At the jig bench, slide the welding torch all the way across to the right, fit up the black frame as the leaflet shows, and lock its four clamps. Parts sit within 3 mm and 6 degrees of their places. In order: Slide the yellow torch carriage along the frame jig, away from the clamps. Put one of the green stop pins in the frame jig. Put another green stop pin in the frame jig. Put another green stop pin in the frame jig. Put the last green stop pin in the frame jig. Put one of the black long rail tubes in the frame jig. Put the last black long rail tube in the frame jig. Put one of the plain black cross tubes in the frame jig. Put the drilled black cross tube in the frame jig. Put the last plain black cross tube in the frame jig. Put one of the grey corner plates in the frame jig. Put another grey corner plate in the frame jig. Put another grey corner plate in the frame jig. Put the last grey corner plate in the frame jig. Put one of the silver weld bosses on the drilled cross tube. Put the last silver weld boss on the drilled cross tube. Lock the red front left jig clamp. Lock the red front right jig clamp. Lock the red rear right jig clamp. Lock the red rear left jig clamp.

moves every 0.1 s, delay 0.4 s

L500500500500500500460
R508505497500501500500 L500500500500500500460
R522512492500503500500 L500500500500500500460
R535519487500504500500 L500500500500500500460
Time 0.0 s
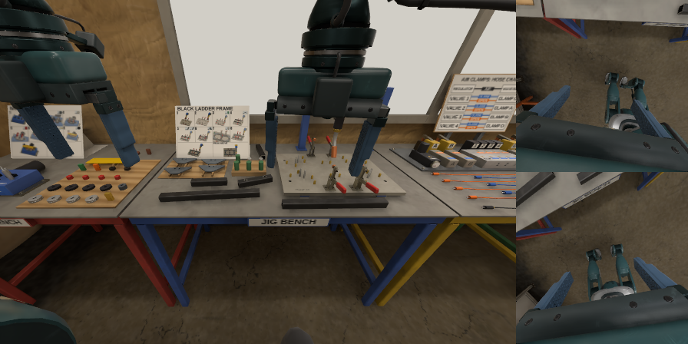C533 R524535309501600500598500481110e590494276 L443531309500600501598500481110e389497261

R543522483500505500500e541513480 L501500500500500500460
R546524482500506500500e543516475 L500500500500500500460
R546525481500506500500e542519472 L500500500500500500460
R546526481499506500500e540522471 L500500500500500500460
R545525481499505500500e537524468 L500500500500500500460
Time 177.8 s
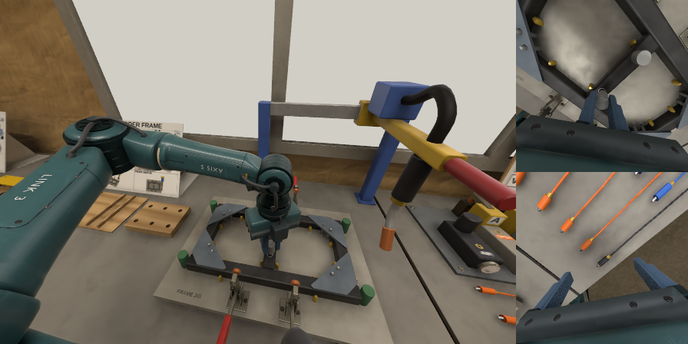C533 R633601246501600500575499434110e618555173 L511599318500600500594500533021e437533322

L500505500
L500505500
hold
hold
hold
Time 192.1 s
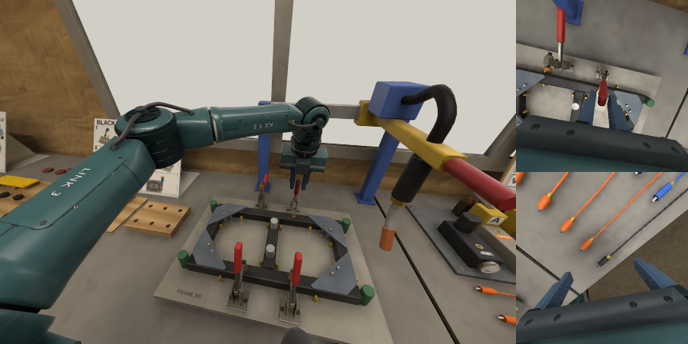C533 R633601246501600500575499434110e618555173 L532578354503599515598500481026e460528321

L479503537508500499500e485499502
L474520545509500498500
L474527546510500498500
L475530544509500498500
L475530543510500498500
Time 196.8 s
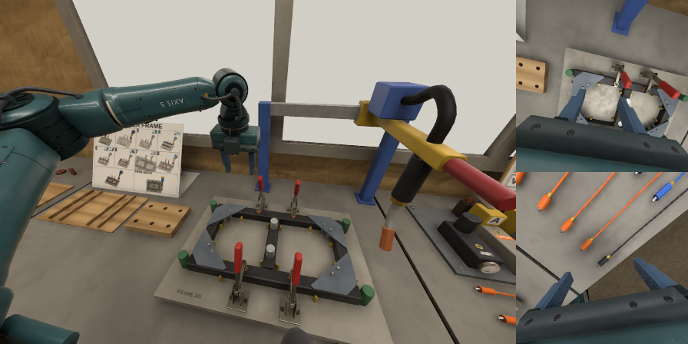C533 R633602246501600500576499434110e618555173 L488566354503599515598500481063e419523315

L450502486501500500512
L458502488
L468501491e479505476
L483500495
L494500498
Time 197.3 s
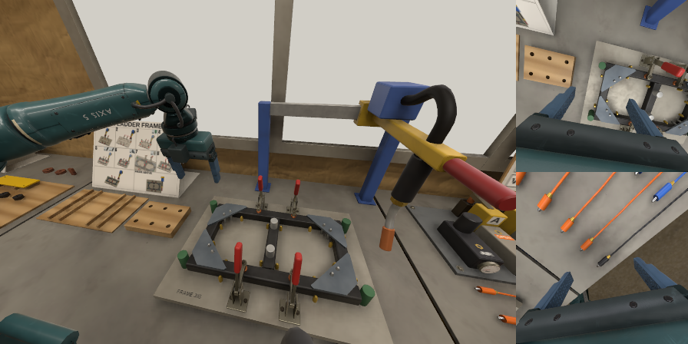C533 R633602246501600500576500434110e618555173 L461566347504599516598499481093e395528301

hold
hold
hold
hold
hold
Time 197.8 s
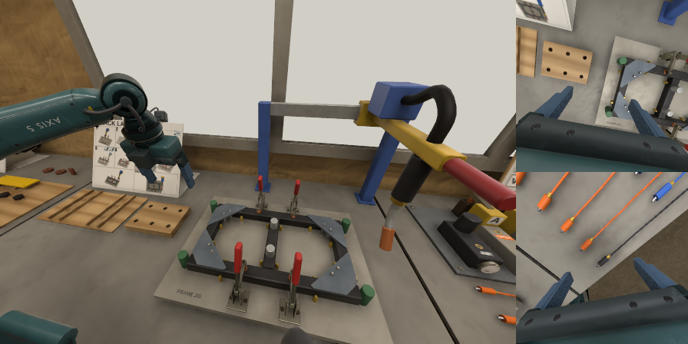C533 R633602246501600500575499434110e618555173 L447567343504598517598500481100e386531291

hold
hold
hold
hold
hold
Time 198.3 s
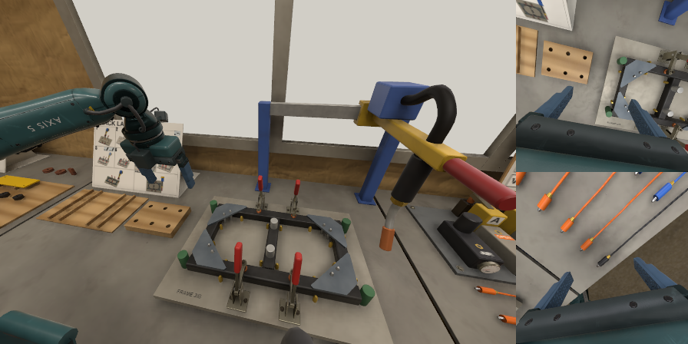C533 R633602246501600500576499434110e618555173 L447567343503599517598500481100e386531291

hold
hold
hold
hold
hold
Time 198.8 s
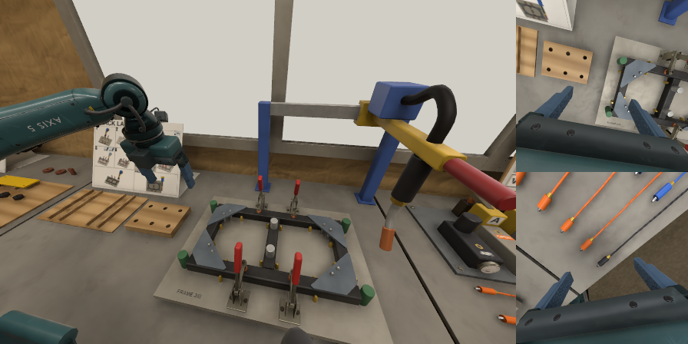C533 R633602246501600500576499434110e618555173 L447567343503599517598500481100e386531291

done
